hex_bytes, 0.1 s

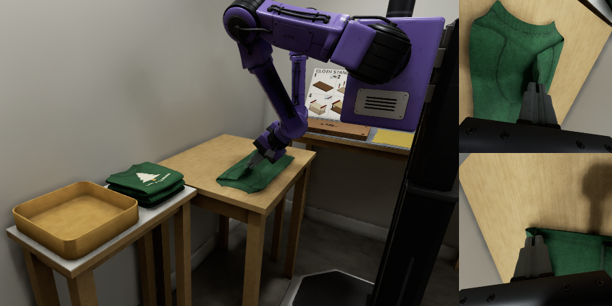R 168 394 1182, -55 77 32, 67 64 -38, 3. L 91 364 905, -52 77 38, -70 -63 33, 3. Base. Camera 1149, 1 34 94, 100 -4 0

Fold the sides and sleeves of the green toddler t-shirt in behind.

8008077FA800800800F5E8007EF7FB800800800F57800800800
